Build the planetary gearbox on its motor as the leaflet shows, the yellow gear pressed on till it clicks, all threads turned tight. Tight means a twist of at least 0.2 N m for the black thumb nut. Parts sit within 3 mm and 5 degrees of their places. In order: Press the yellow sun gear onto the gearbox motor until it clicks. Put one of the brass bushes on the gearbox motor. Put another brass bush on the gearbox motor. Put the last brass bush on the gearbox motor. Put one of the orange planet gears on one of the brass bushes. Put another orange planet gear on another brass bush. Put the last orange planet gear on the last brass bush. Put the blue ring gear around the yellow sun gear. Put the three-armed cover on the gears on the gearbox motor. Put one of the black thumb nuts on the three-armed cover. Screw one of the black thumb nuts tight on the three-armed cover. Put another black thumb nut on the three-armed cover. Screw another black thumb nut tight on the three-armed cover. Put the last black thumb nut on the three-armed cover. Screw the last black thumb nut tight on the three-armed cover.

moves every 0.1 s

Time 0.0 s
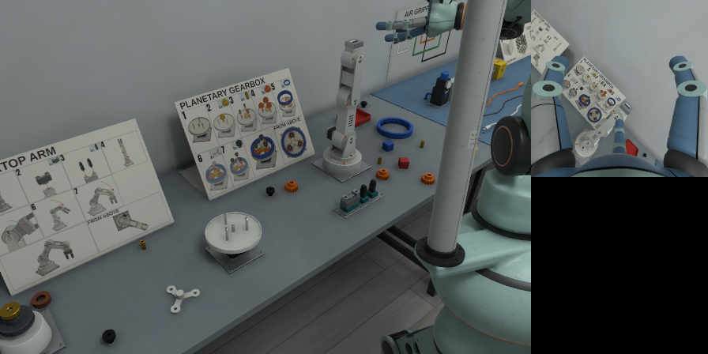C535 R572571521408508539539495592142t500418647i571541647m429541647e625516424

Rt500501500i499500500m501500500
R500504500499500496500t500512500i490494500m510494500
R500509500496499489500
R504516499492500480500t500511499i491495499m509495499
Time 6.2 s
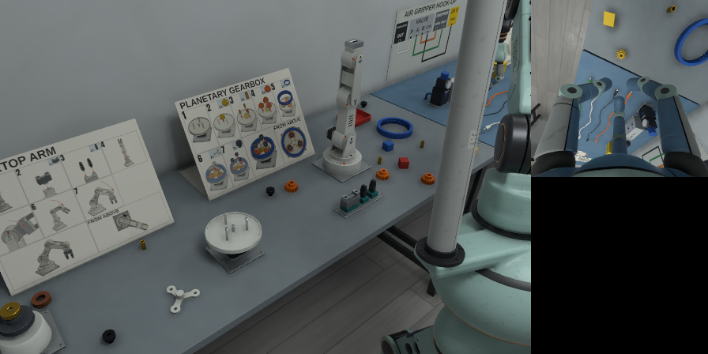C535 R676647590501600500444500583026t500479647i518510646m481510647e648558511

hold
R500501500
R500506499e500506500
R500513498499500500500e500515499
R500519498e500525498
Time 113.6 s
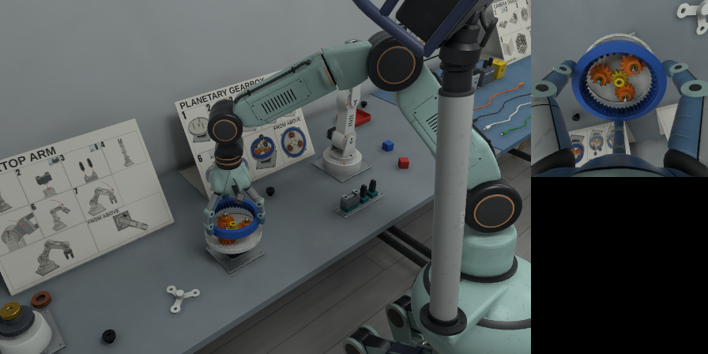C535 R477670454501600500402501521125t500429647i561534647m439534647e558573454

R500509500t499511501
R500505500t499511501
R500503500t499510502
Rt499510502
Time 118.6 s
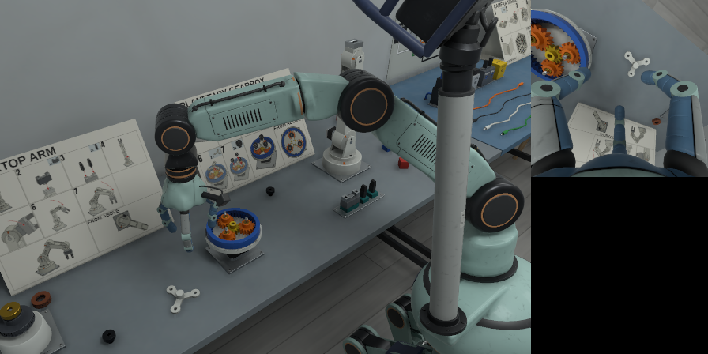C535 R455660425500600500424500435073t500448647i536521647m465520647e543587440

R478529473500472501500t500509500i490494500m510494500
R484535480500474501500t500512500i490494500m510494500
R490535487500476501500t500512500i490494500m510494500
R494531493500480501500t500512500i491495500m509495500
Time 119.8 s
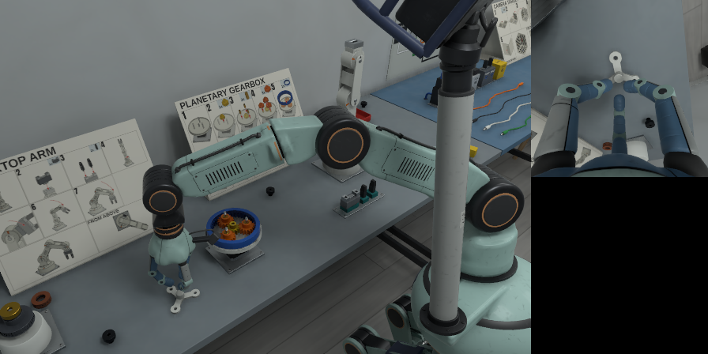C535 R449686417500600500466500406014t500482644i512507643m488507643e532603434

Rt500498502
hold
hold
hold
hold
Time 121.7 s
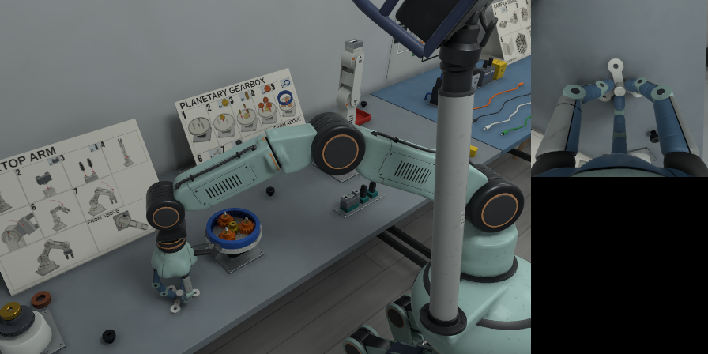C535 R449695417500600500466500406018t500483647i514508647m486508647e531607434

Rt500505500i495497500m505497500
Rt500501499i498499499m502499499
Rt500505497i493496495m507496495
Rt500509495i488493492m512493492
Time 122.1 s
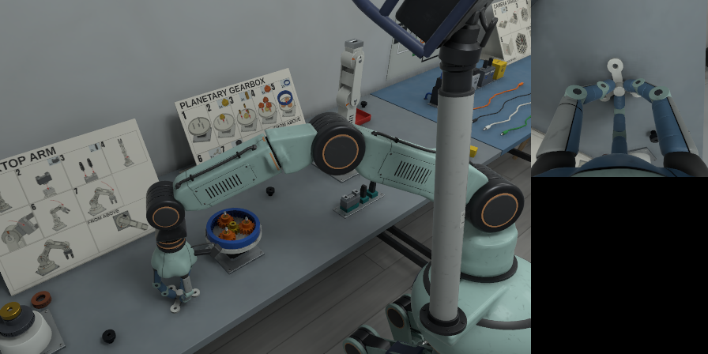C535 R449695417500600500466500406014t500484647i513507647m487507647e531607434

Rt500511494i485492491m515492491
Rt500511495i486492492m514492492
hold
hold
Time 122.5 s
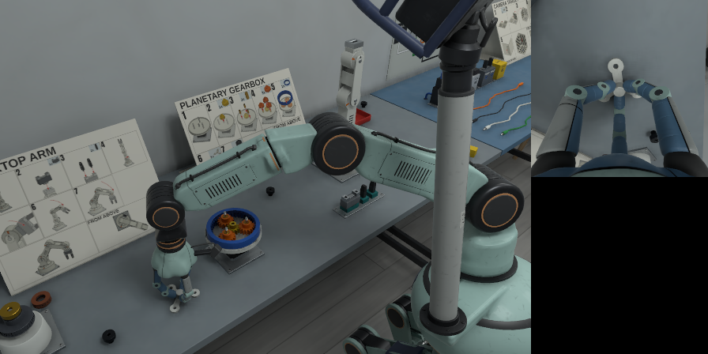C535 R449695417500600500466500406013t500485646i512507646m488507646e531607434

R500489500
R500476500
R500461500
R501449500
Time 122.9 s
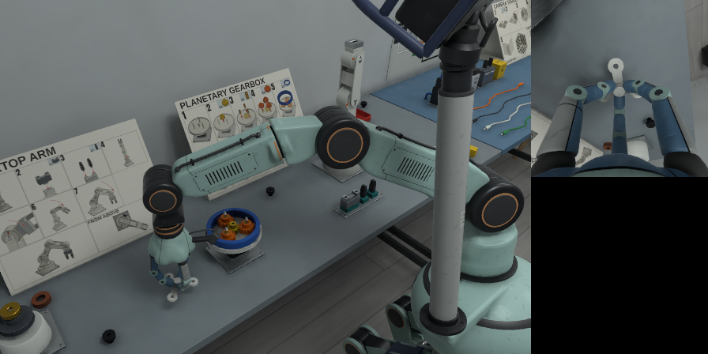C535 R448683417499600500466499406013t500485646i512507646m488507646e532603434

R501443500
R503446502
R512455514500503499500
R522464529500506499500
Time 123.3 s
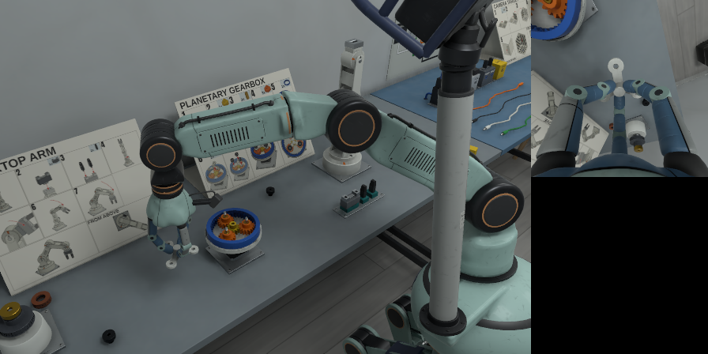C535 R452661421499600500463500407013t500485646i512507646m488507646e537595435

R530478539500506499500
R534489543500506500500
R535497543500507500500
R535500543501507499500
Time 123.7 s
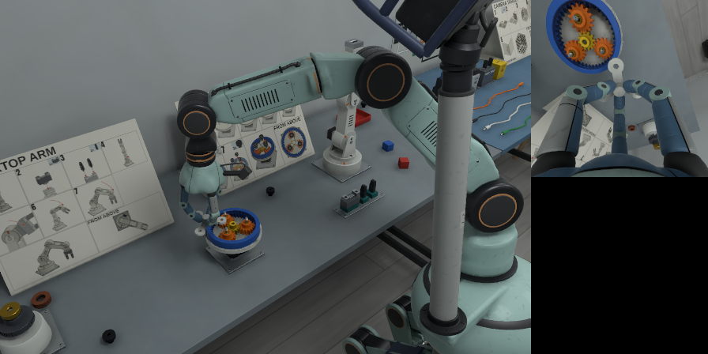C535 R466657440499600500454499411013t500485646i512507646m488507646e551578446

R531503540501506499500
R526507533500504499500
R518512523500503499500
R511514515500503499500
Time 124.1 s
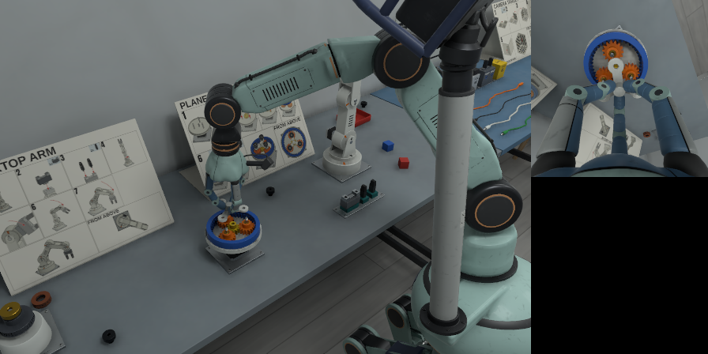C535 R477660453500600500448500414013t500485646i512507646m488507646e560571453

R505514507
R502513502
R500510500501500500500
R500506500
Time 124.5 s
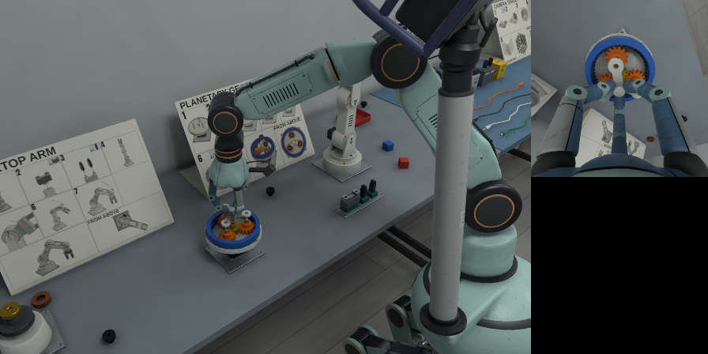C535 R477665454500600500447500415013t500485646i512507646m488507646e560572454

hold
R500501500
hold
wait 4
R500502499500499500500
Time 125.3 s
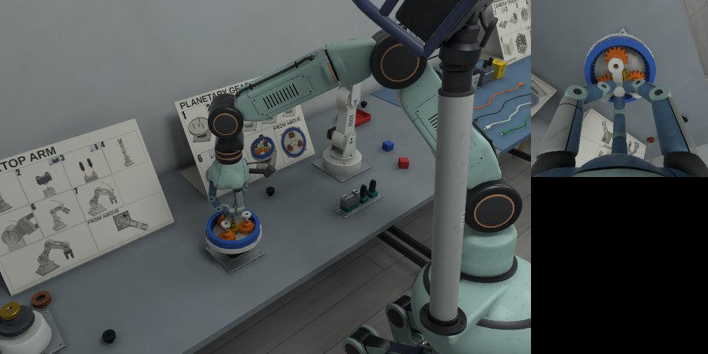C535 R477666454500600500448500415013t500485646i512507646m488507646e559572454

R500504499500497500500
R500505499500497500500
R500505499
R500505500i487491492m514493493
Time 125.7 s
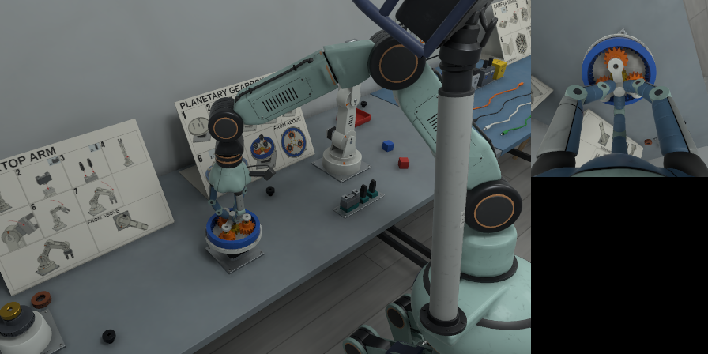C535 R477668453500600500450500413013t500485646i512507646m488507646e559573454

R500506500
R499506500
R499506500
R500505500
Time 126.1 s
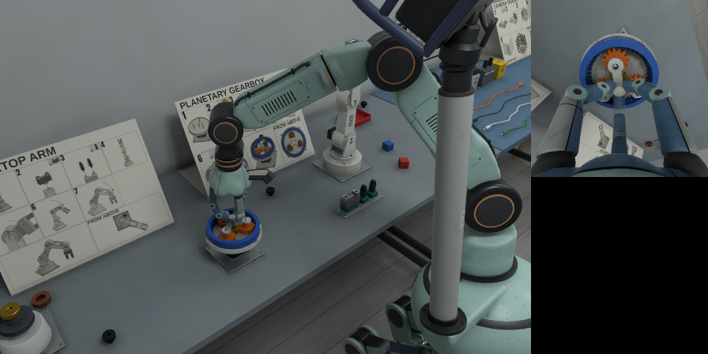C535 R477671453500600500450500413013t500485646i512507646m488507646e558573454

R500504500
hold
hold
R500500500
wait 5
Rt500505498i493496497m507496497
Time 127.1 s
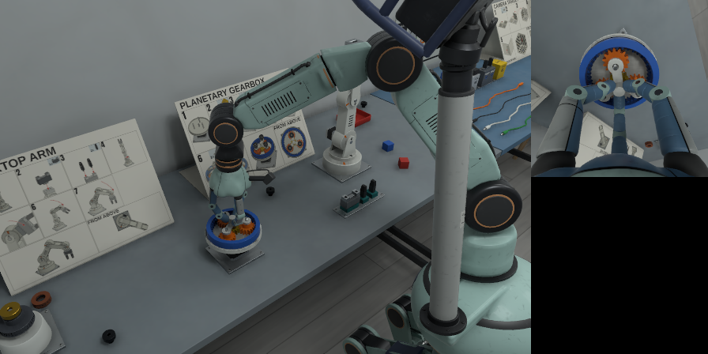C535 R477671453500600500450500413013t500485646i512507646m488507647e558573454

R500499500t500499500i499500500m501500500
R500498500t500498500i502501500m498501500
R500496500t500496500i504502500m496502500
R501487500t500491499i509505499m491505499
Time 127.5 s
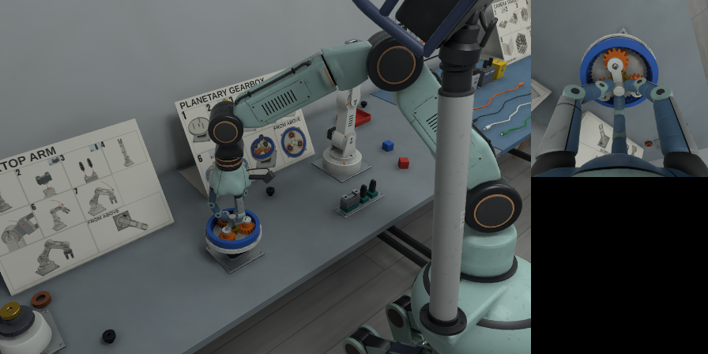C535 R477669453500600500450500413019t500482647i515508647m485508647e558573454

R502477502500498501500t500491500m491505500
R507468515501492506500t500495500m494504500
R513464529503487511500
R518467541506484515500i501501501
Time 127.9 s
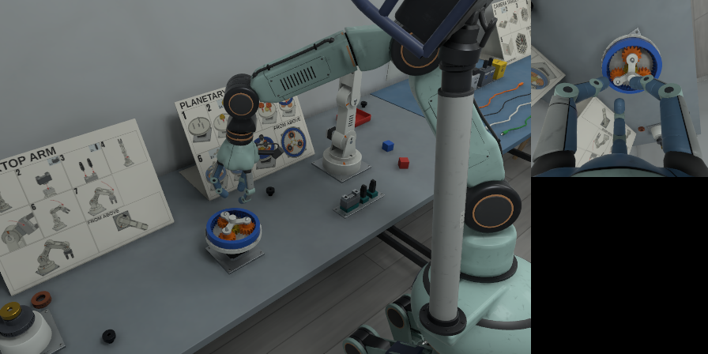C535 R481655462488599502463498407035t500475646i522512646m478513647e569566456

R521477546508483517500
R522486550511484518500
R522493550514485517500
R522500552514485509500
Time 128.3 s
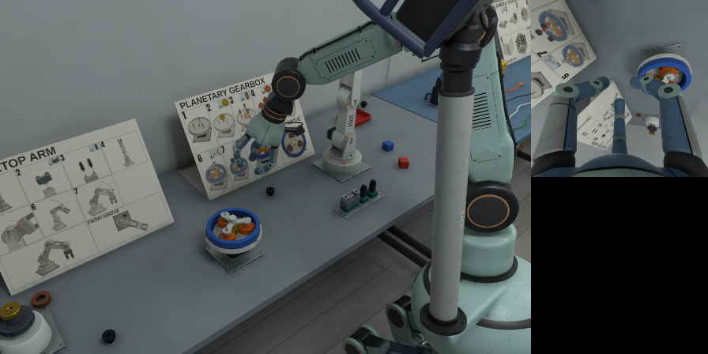C535 R490650484462592512487508401035t500475646i522513647m478513647e590557458

R521508551512485499500
R517518548507485489500
R514527546502485481500
R511537539498485479500
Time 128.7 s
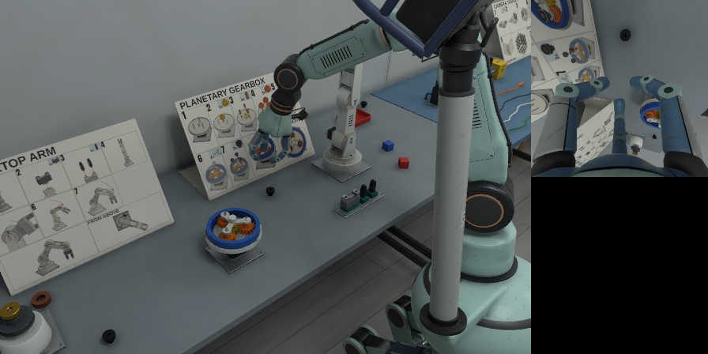C535 R497659505477597511512514402035t500475646i522513647m478513647e586560463

R509544532496484479500
R506544522495485483500
R504540513495487488500
R502534507497490493500
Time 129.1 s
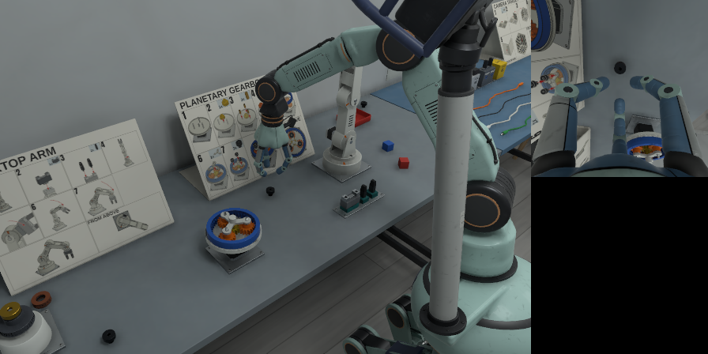C535 R501677513498600500535501406035t500475646i522513647m478513647e570571474

R501527503499494497500
R500519501500497499500
R500514500
R500510500
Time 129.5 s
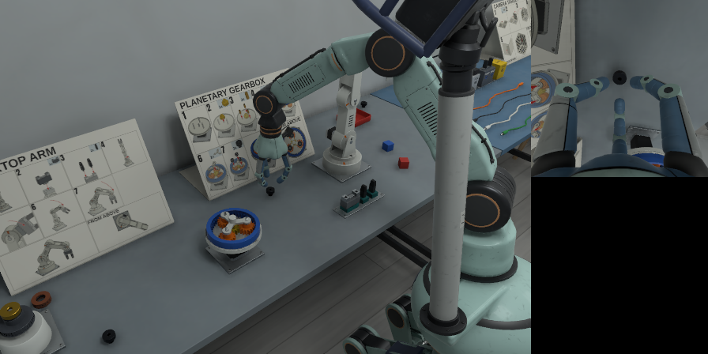C535 R501685513500600500539500408035t500475646i522513647m478513647e566575477

R500505500
R500502500
R500501500
hold
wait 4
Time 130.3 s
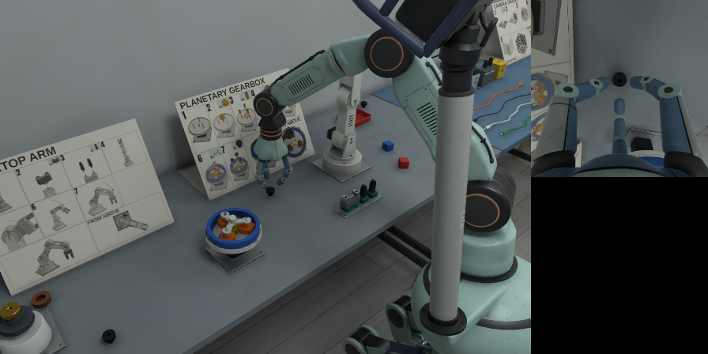C535 R501686513500600500539500408035t500475646i522513647m478513647e565576477

R499511500
R499520499
R500520499
R500513500
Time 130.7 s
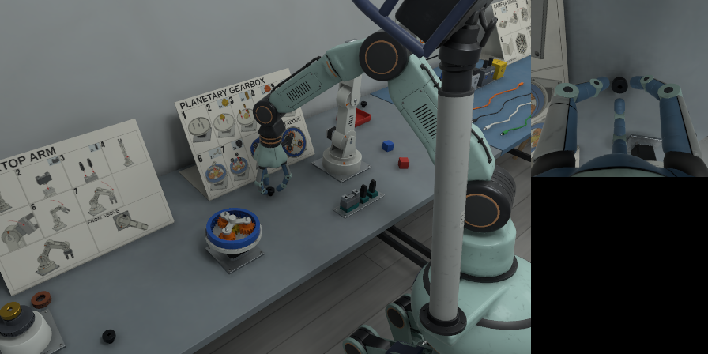C535 R501692513500600500539500408035t500475646i522513647m478513647e563578479

R500507500
R500504500
hold
hold
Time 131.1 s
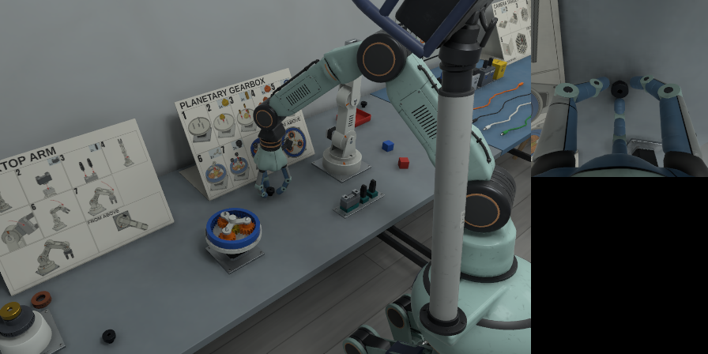C535 R501695513500600500539500408035t500475646i522513647m478513647e562579479

hold
Rt500505500i495497500m505497500
hold
Rt500505500i495497500
Rt500505500i495497500m505497500
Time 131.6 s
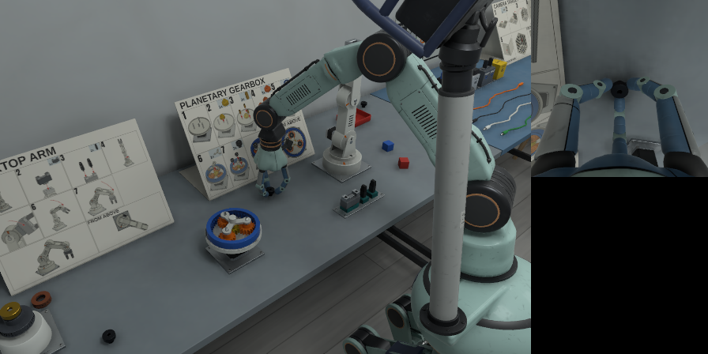C535 R501695513500600500539500408025t500480647i518510647m482510647e562579479

Rt500505500i495497500m505497500
Rt500499500i499499499m502499500
Rt500503498i494497497m504497497
Rt500507497i490494495m509495495
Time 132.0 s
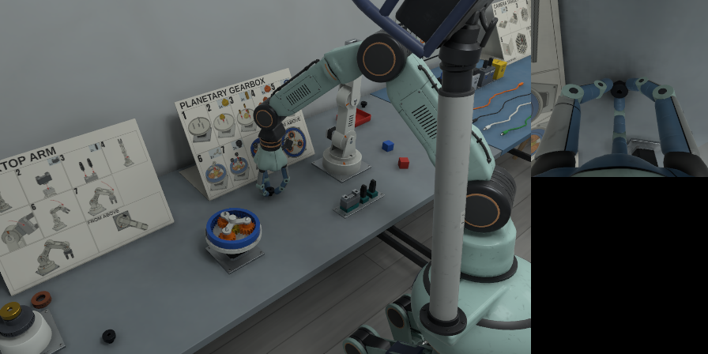C535 R501695513500600500539500408022t500481647i516509647m484509647e562579479

Rt500510496i488493494m511494494
hold
hold
hold
R500489500
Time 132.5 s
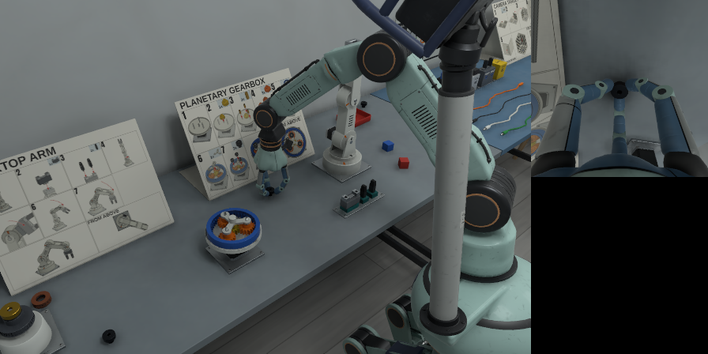C535 R501695513500600500539500408020t500482646i516509647m484509646e562579479

R500476500500499500500
R500459498502495502500
R499447496504490505500
R497443491507486510500
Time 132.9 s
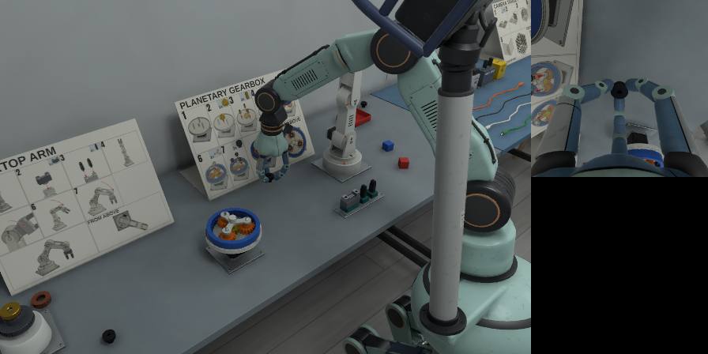C535 R500678513496600503546504411020t500482646i516509647m484509646e569572474

R494445484511483515500
R491451476512483516500
R486454468512482516500
R481465461509482512500
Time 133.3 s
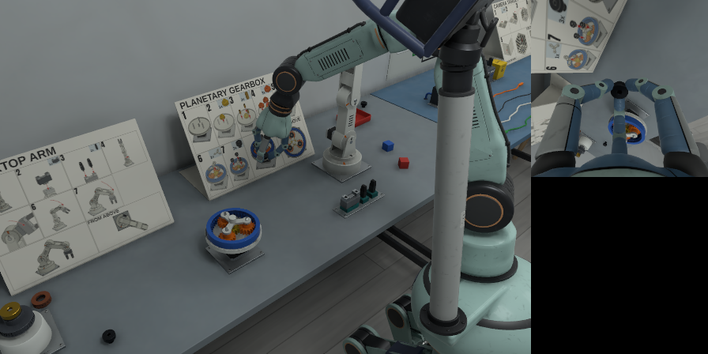C535 R495656503471594515563531429020t500482646i516509647m484509646e587559463

R477475457505483507500
R474486453500483496500
R472496451496483485500
R470507451495482480500
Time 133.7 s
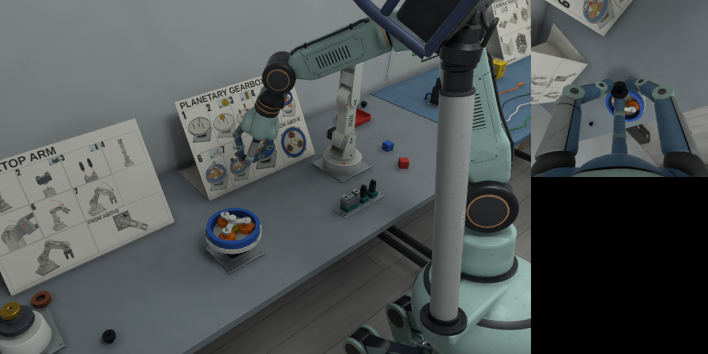C535 R484649482472595509581529448020t500482646i516509647m484509646e583560460

R471514452495482480500
R475518457496484482500
R480521467497487487500
R487521478498490492500
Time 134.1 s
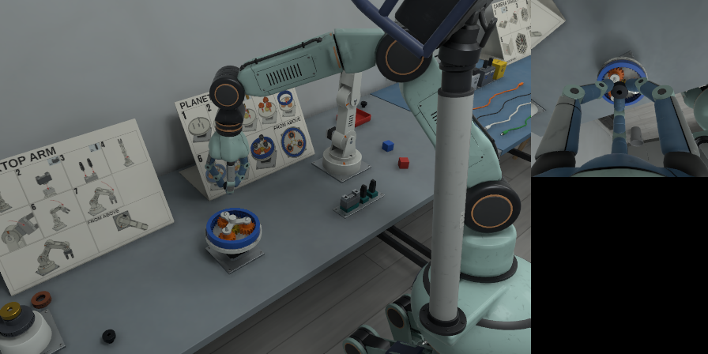C535 R474656464496600501595504468020t500482646i516509647m484509646e561571457

R492520486499493496500
R497517494500496499500i490492494
R499514498
R500509500
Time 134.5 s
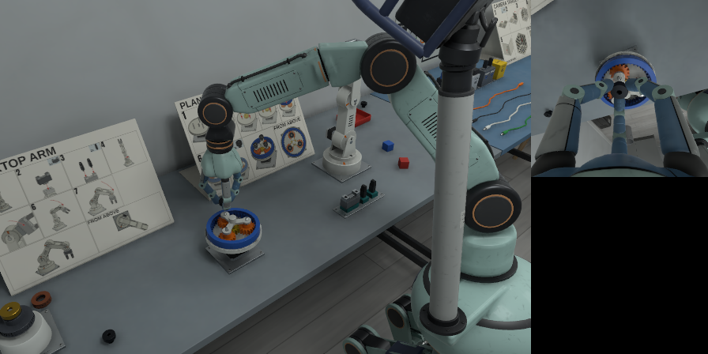C535 R472664460500600500597500475020t500482646i516509647m484509646e556575456

R500506500
R500503500
hold
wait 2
R500501500
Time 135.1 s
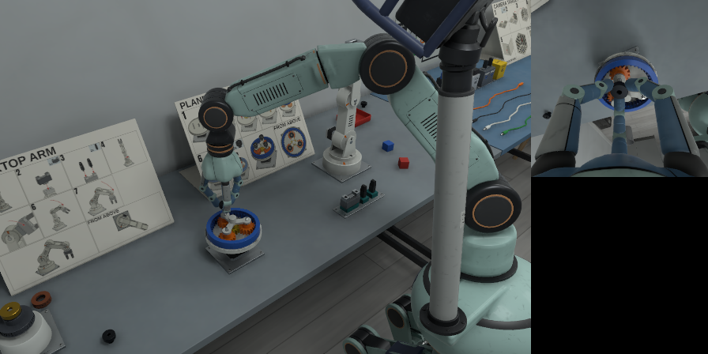C535 R472665460500600500597500475020t500482646i516509647m484509646e556576456

hold
hold
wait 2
R500502501
R500505501
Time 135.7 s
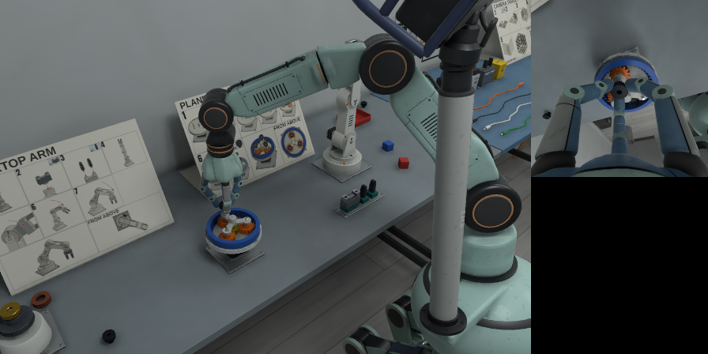C535 R472666460500600500597500475020t500482646i516509647m484509646e555576456

R500506500
R500506500
R501505500
hold
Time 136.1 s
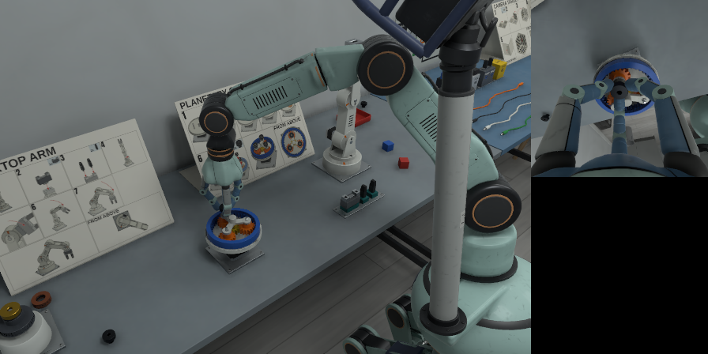C535 R472668460500600500597500475020t500482646i516509646m484509646e555576456

Rt500509496i490494495
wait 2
R500501500500507500500
R500500500500516500500t500510495i489493494m512494494
R500500500499531499500
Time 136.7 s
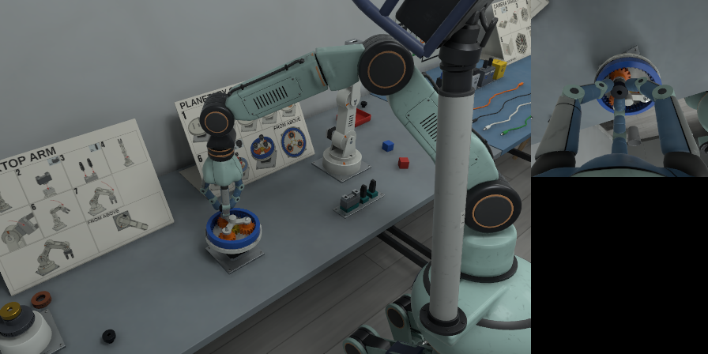C535 R472668460499600500593501464020t500482646i516509646m484509646e555576456

R500500500499545499500
R500500500500552500500
R501500500500553500500
R501500500499553500500
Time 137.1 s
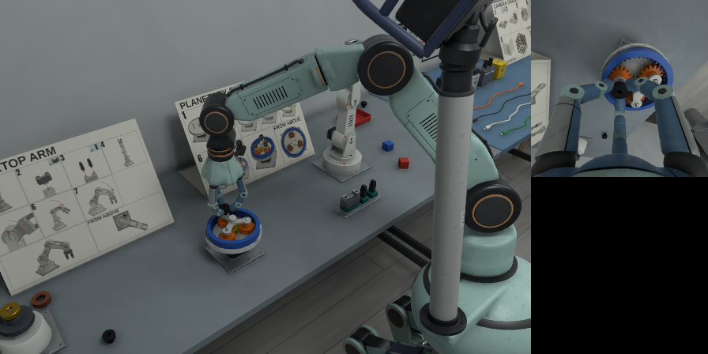C535 R472668460500600500547500412020t500482646i516509646m485509646e555576456

R500500500499553499500
R500500500499552499500
R501500500500551500500
R501500500500552500500
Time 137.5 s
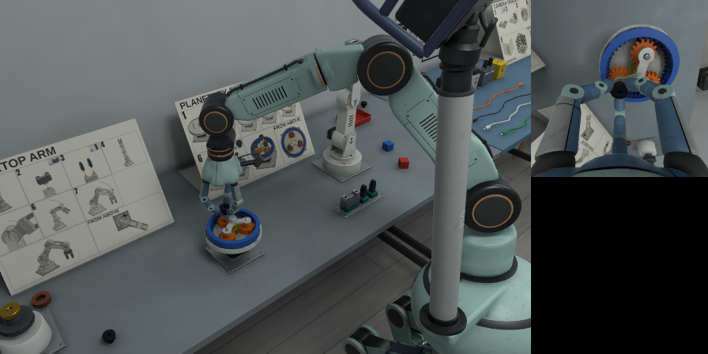C535 R472668460500600500471500404020t500482646i516509646m485510646e555576456

R500500500499553500500
R500500500499552500500m511492494
R500500500499552499500
R500500500499552499500
